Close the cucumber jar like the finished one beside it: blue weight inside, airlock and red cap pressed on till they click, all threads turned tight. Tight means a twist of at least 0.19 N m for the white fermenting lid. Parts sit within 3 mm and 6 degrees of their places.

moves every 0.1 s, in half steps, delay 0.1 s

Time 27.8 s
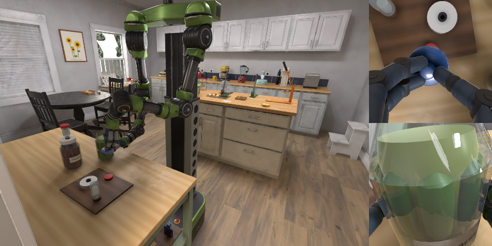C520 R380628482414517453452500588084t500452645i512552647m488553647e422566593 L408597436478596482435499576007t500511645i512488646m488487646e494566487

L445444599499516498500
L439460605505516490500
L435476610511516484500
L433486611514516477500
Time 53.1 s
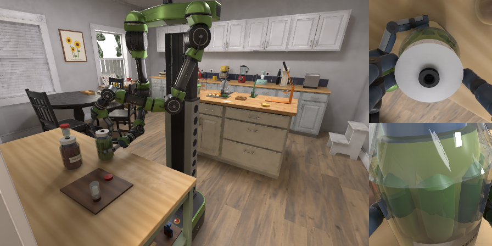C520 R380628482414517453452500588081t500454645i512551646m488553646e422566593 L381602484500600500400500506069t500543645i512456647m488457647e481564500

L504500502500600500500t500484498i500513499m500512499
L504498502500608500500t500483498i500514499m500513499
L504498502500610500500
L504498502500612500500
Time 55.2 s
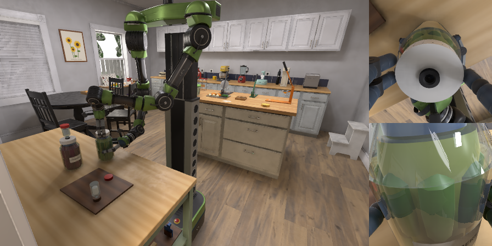C520 R380628482414517453452500588081t500454645i512551646m488553646e422566593 L381603484501600500458501591075t500546645i512453647m488454647e470558493

L501498502499388503500
L501498502498388501500
L501498502499392503500
L503498501499414503500
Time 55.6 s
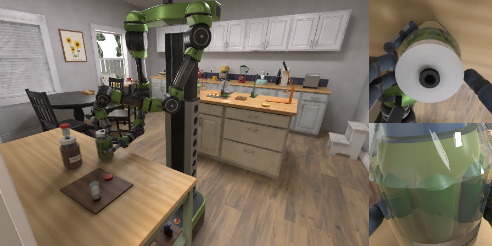C520 R380628482414517453452500588081t500454645i512551646m488553646e422566593 L381602484501600500410501544077t500547645i512453647m488454647e479563497

L501498502499442503500t500495500i500504500m500504500
Li500505500m500505500
Lt500494500i500505500m500505500
Lt500495500i500505500m500501500
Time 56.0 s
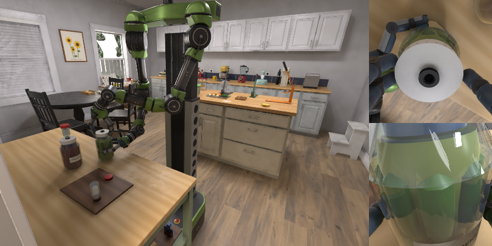C520 R380628482414517453452500588081t500454645i512551646m488553646e422566593 L381602484500600500400500504071t500544645i512456647m488456647e481564500

L503498501500506500500t500497500i500502500m500502500
L504500502500538500500t500491500i500507500m500507500
L504500502500574500500t500486498i500511499m500512499
L504500502500600500500t500484498i500513499m500513499
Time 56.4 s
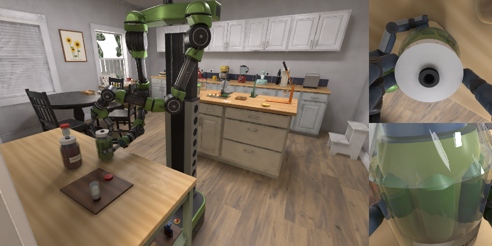C520 R380628482414517453452500588081t500454645i512551646m488553646e422566593 L381602484500600500400500510068t500542645i512457647m488457647e481564500

L504500502500608500500t500483498i500514499m500513499
L504498502500610500500
L504498502502612499500
L503500501502612499500
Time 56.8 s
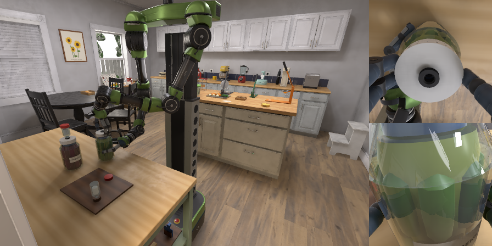C520 R380628482414517453452500588081t500454645i512551646m488553646e422566593 L381603484500600499424501565066t500541645i512458647m488458647e476562496

L503498501502608499500
L503498501501586502500
L503498501501558502500t500488498i500510499m500510499
L503498501500532500500t500496500i500504500m500504500
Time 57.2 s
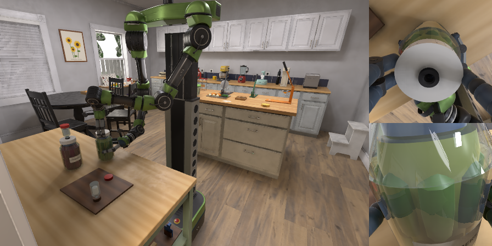C520 R380628482414517453452500588081t500454645i512551646m488553646e422566593 L381603484500600500478500598066t500541645i512458647m488458647e467557492

Lt500501500i500499500m500499500
Lt500502500i500498500m500498500
L503498501500496500500t500503500i500497500m500497500
L503500501500462500500t500503500i500497500m500497500
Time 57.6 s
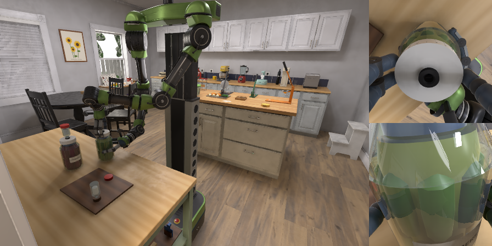C520 R380628482414517453452500588081t500454645i512551646m488553646e422566593 L381603484500600500492500600070t500543645i512456647m488456647e465555492

L503500501500424500500m500497500
L503500501500398500500t500503500i500499500m500499500
L501498502501388502500
L501498502499388503500
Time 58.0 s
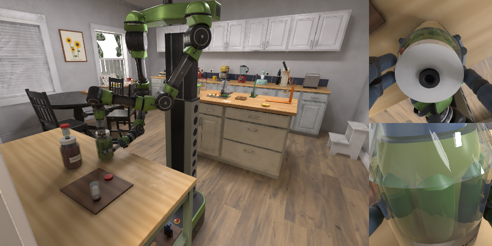C520 R380628482414517453452500588081t500454645i512551646m488553646e422566593 L381603484501600500458501591075t500546645i512453647m488453647e470558493

L501498502499388503500
L502498499498388501500
L503498501499392503500
L503498501499414503500
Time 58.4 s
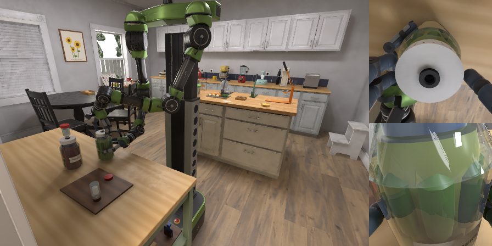C520 R380628482414517453452500588081t500454645i512551646m488553646e422566593 L381603484501600500410501544077t500547645i512454647m488453647e479563497

L501498502499442503500t500495500i500504500m500504500
Li500505500m500505500
Lt500495500
Lt500495500i500500499m500505500
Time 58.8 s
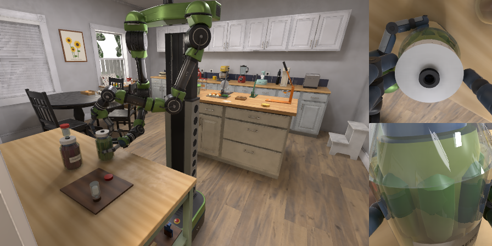C520 R380628482414517453452500588081t500454645i512551646m488553646e422566593 L381603484500600500400500504071t500544645i512456647m488456647e481564500

L504498502500508500500t500494500i500504500m500504500
L504498502500538500500t500489499i500509499m500508499
L504498502500574500500t500484498i500513499m500513499
L504498502500600500500m500512499
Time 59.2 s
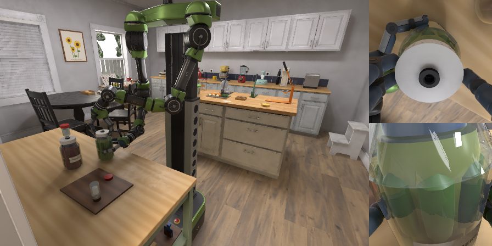C520 R380628482414517453452500588081t500454645i512551646m488553646e422566593 L381603484500600500400500510068t500543645i512457647m488457647e481564500

L504498502500612500500t500482498i500513499m500513499
L504498502500614500500
L504498502502610499500i500513499
L503498501502588499500
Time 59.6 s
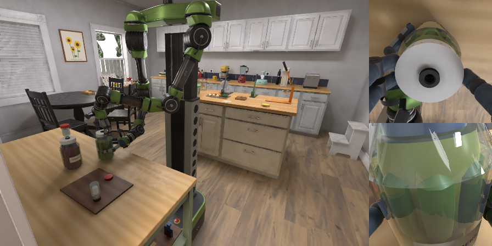C520 R380628482414517453452500588081t500454645i512551646m488553646e422566593 L381603484500600499425501566067t500542645i512458646m488458647e476562496

L503498501503562501500
L503498501501534502500
hold
hold
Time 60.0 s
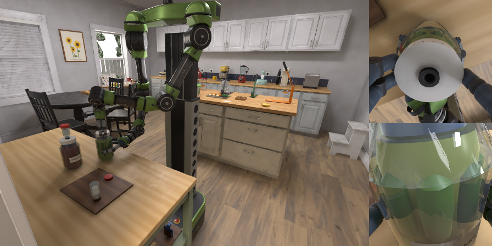C520 R380628482413517454453500588081t500453645i512551646m488552646e422566593 L381603484500600500458500591066t500541645i512457647m488458647e471559493

hold
Lt500488498i500511499m500509499
Lt500496500i500504500m500503500
Lt500501500i500499500m500499500
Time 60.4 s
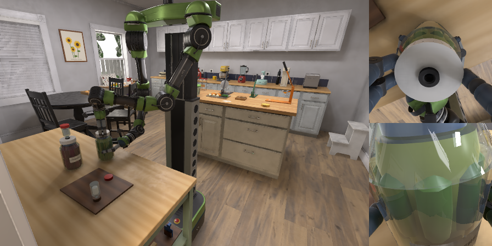C520 R379628482413517454453500588081t500453645i512551646m488552646e422566592 L381603484499600500459500591066t500541645i512457647m488458647e471559493

L501498502500504500500t500502500i500498500m500498500
Lt500503500i500497500m500497500
Lt500504500i500496500m500496500
hold
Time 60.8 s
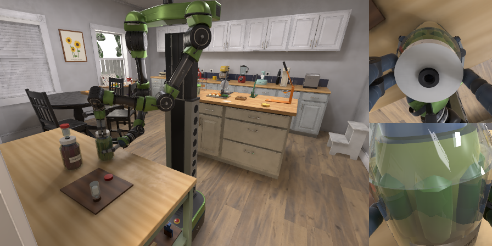C520 R379628482413517454453500588081t500453645i512551646m488552646e422566593 L381603484499600500460500592071t500544645i512455647m488455647e470558493

Lt500503500i500499500
L504492500t500495500i500504500m500504500
L504464500t500488500i500512500m500512500
L506434494t500488500i500512500
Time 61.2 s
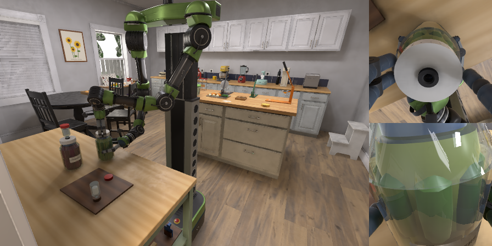C520 R379628482413517453453500588081t500453645i512551646m488552646e422566593 L381602484500600500461500592073t500545645i512455647m488455647e470558493

L514428470496492505500t500499500i500501500m500500499
L525442439490482511500t500493499i500505499m500505499
L537470410486474516500t500492498i500506499m500506499
L544490394486472519500t500497500i500503500m500503500
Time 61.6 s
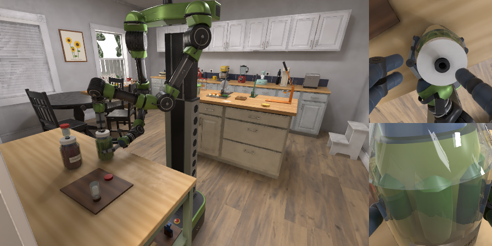C520 R379628482413517453452500588081t500453645i512550646m488552646e422566593 L383592478496600497455501589057t500536645i512462646m488461646e471559492

L547502387484470520500t500498501i500505501m500505501
L546508385482470521500t500498500i500502500m500502500
L546510385482470521500t500491498i500506499m500506499
L546510385484470520500t500498500i500502500m500501500
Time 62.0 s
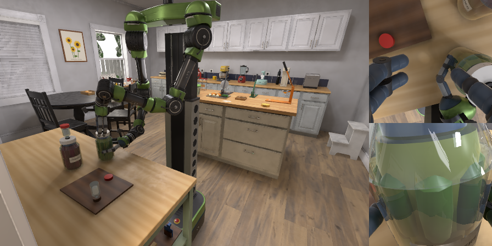C520 R379628482413517453452500588081t500454645i512550646m488552646e422566593 L390592458485598486440503580047t500532645i512467647m488467646e481563490

L544514387486472519500t500495500i500506500m500505500
L545520388485474517500t500504502i500500501m500500501
L543528389485478514500t500504501
L543532389489480512500
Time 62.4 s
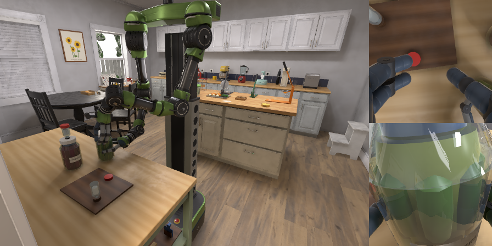C520 R380628482413517453452500588081t500454645i512550646m488552646e422566593 L397595438478594475427501568041t500529645i512471647m488470646e489565489

L543538392490484511500
L542544395494488509500
L540550399494490506500
L536552404496494505500
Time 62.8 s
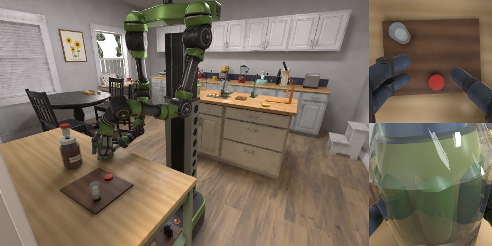C520 R380628482414517453452500588081t500454645i512550646m488552646e422566593 L404602418475592468421500562045t500532646i512470647m488469647e493566486

L531548418497496502500
L526538436
L517524463
hold
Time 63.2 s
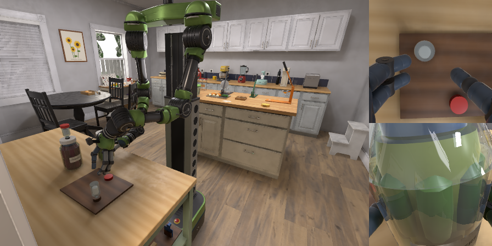C520 R380628482414517453452500588081t500454645i512551646m488552646e422566593 L409610404475591466420500560045t500532646i512470647m488469647e492564480

hold
hold
L496526493
L488552484502500499500
L485564481
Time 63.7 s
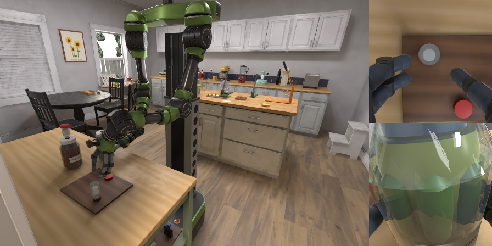C520 R380628482414517453452500588081t500454645i512550646m488552646e422566593 L409612403475591466420500560045t500532646i512470647m488469647e492563478

L487556480
L490548485
L492538488
L496524493
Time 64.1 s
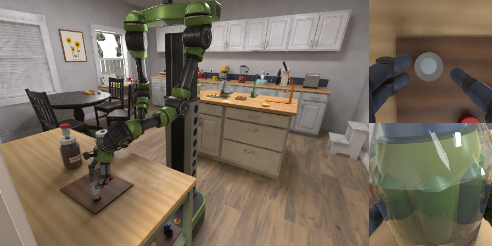C520 R380628482414517453452500588081t500454645i512550646m488552646e422566593 L406623399475591467420500560045t500532646i512470647m488469647e488561474

hold
hold
L504500502t500495500i500505500m500504500
Li500506500m500505500
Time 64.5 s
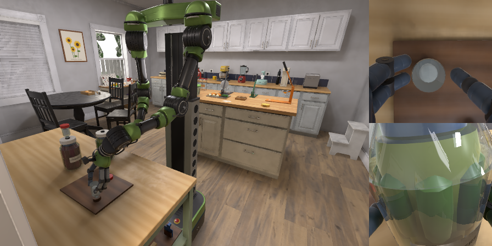C520 R380628482414517453452500588081t500454645i512550646m488552646e422566593 L405626398475591467420500560045t500532646i512470647m488469647e487560472

Lt500495500m500505500
Lt500495500i500506500m500505500
Lt500495500i500506500m500505500
L501498502t500495500i500506500m500505500
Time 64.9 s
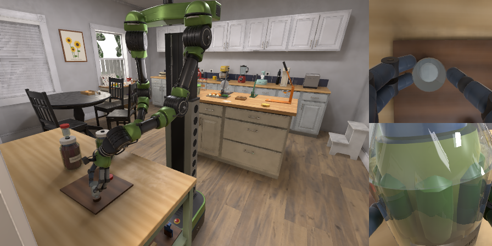C520 R380628482414517453452500588081t500454645i512550646m488552646e422566593 L406626398475591467420500560034t500526646i512476647m488474647e487560473

Lt500494500i500503500m500505500
Lt500500499i500501500m500502500
Lt500488495i500510496m500509497
Lt500477490i500520492m500517493
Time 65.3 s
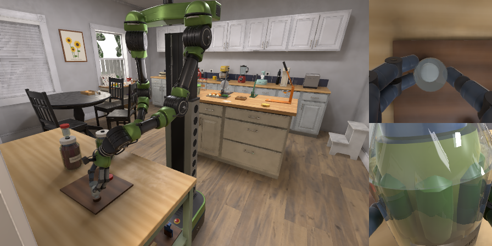C520 R380628482414517453452500588081t500454645i512550646m488552646e422566593 L406626398475591467420500560028t500523646i512478648m488477647e487560473

Lt500469485i500526489m500524490
Lt500471486
hold
hold
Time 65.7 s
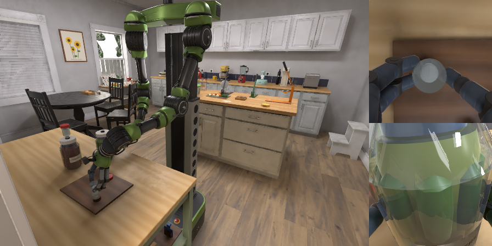C520 R380628482414517453452500588081t500454645i512550646m488552646e422566593 L406626398475591467420500560024t500521644i512480647m488479646e487560473

L503474501
L501450502
L499420510500502500500
L497404521500506500500
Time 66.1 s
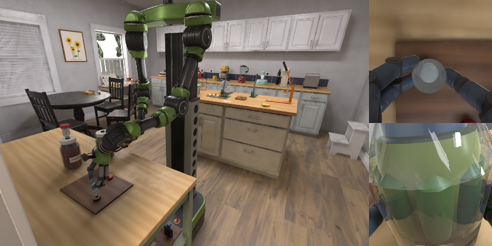C520 R380628482414517453452500588081t500454645i512550646m488552646e422566593 L405621398475591467420500560024t500521644i512480647m488479646e488560473

L491394541500514500500
L487392561500520500500
L484392575498526501500
L481394581498528501500
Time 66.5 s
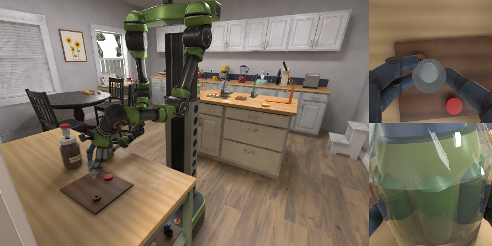C520 R380628482414517453452500588081t500454645i512550646m488552646e422566593 L403603406473591469425500566024t500521644i512480647m488479646e489562476

L479400587500528500500
L477410593500526500500
L474422604500526500500
L471436614501526502500
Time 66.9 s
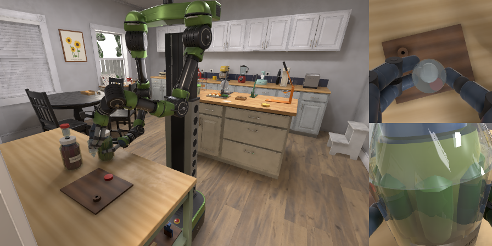C520 R380628482414517453452500588081t500454645i512550646m488552646e422566593 L399586421467591473437501577024t500521644i512480647m488479646e488562479

L469454622503524501500
L468470625502524499500
L468484628502522499500t500473488
L467492630502520499500
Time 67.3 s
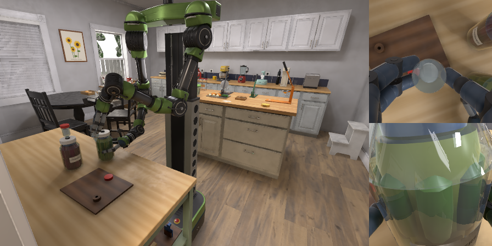C520 R380628482414517453452500588081t500454645i512550646m488552646e422566593 L393579442464591478449500586024t500521644i512480647m488479646e486564485

L467496630502520499500
L467498630502520499500
L469498629500520500500
L469500626503518501500
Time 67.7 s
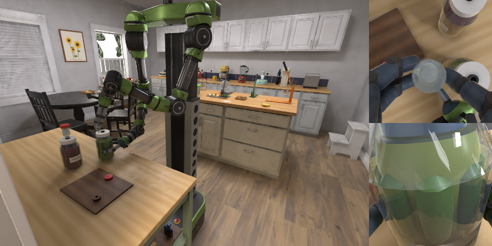C520 R380628482414517453452500588081t500454645i512550646m488552646e422566593 L387578465463591483459501591024t500521644i512480647m488479646e485565491

L473498610501516502500
L478498588503514501500
L490498554
L497498525
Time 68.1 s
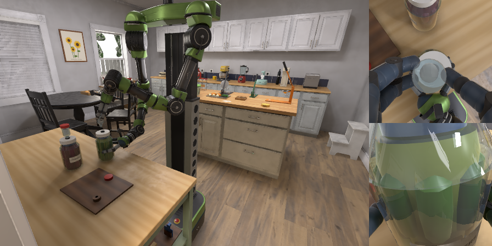C520 R380628482414517453452500588081t500454645i512550646m488552646e422566593 L382578483461591487468500595024t500521644i512480647m488479646e484565497

hold
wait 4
L504498500
hold
hold
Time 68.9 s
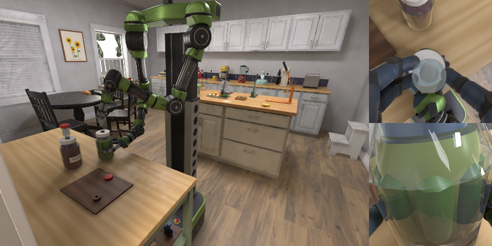C520 R380628482414517453452500588081t500454645i512550646m488552646e422566593 L381578485461591488469500595024t500521644i512480647m488479646e483565497

hold
L503520501498500497500
L503538498497500495500
L503546498498500494500
L504538500
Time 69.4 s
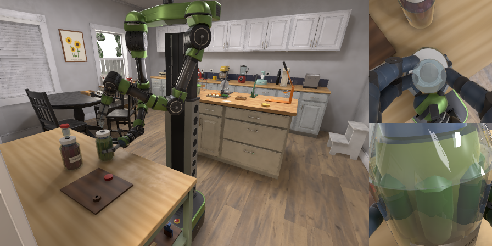C520 R380628482414517453452500588081t500454645i512550646m488552646e422566593 L382582484463592487469501595024t500521644i512480647m488479646e484565497

L503530501
L503526501
L503526501498500501500
L503526501
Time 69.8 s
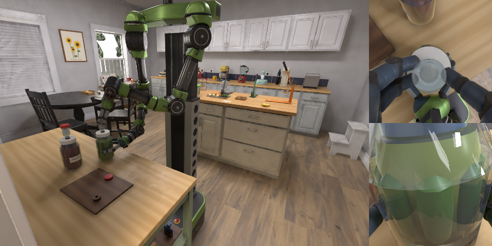C520 R380628482414517453452500588081t500454645i512550646m488552646e422566593 L381588484464592487469501595024t500521644i512480647m488479646e485565498

L506524501i500526488m500524490
Lt500472487i500525490m500522492
L504520500
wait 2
L504506500
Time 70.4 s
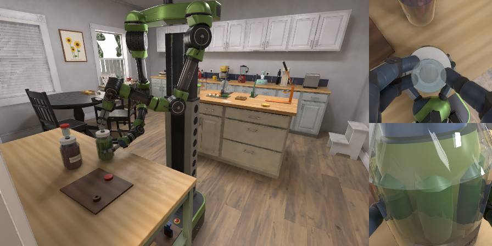C520 R380628482414517453452500588081t500454645i512550646m488552646e422566593 L381588484462592486469502595024t500520644i512479646m488479646e486566498

L504494500
L504492500
hold
hold
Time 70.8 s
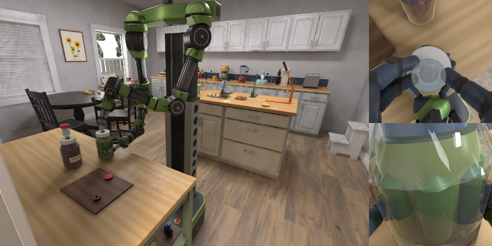C520 R380628482414517453452500588081t500454645i512550646m488552646e422566593 L382588484464592486469502595024t500520644i512479647m488479646e486566498

L503494501
hold
Lt500479491i500519493m500518494
L503496501t500492497i500507498m500506498
L503498501t500501500i500499500m500499500
Lt500502500i500498500m500498500
Lt500503500i500497500m500497500
Lt500503500i500496500m500496500
L503494501t500505501i500494500m500496500
L504464500t500509501i500490500m500491500
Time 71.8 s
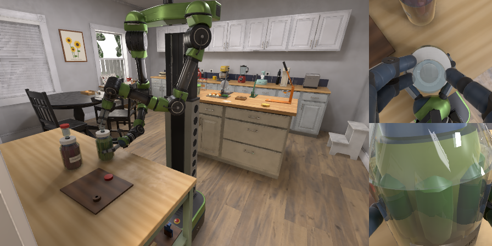C520 R380628482414517453452500588081t500454645i512550646m488552646e422566593 L381588484464592486469502595033t500525644i512475647m488474646e485565498

L505430497t500508501
L516414480500492500500t500506500
L528424458500484500500t500503500
L544456432499474503500
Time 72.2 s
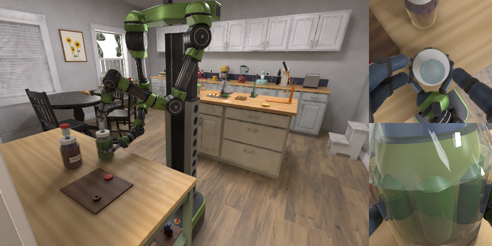C520 R380628482414517453452500588081t500454645i512550646m488552646e422566593 L383577482464592485467502594050t500534645i512466647m488467647e483564497

L554486413499468503500
L561508402499464503500
L561520399499462503500
L561534402498466504500
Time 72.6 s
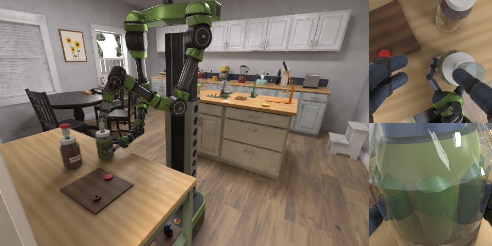C520 R380628482414517453452500588081t500454645i512550646m488552646e422566593 L391574467466592479449501586051t500534645i512466647m488466647e487566495

L556550410498470504500
L549572421498476501500
L542588433498482501500
L535600447
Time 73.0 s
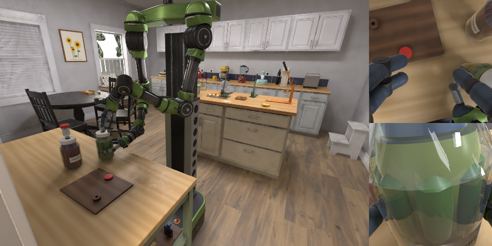C520 R380628482414517453452500588081t500454645i512550646m488552646e422566593 L400584451469591473435500576051t500534645i512466647m488466647e496568495

L530608457498494501500
L525612465
L522614467
L522614467
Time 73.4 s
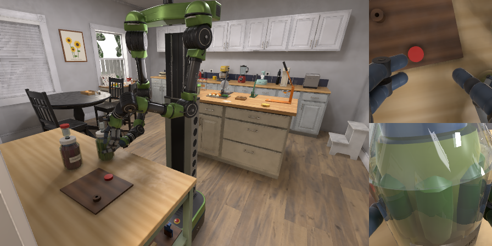C520 R380628482414517453452500588081t500454645i512550646m488552646e422566593 L405603443469591471432500574051t500534645i512466647m488466647e502569497

L521612470
L520596475
L516574480
L510544489
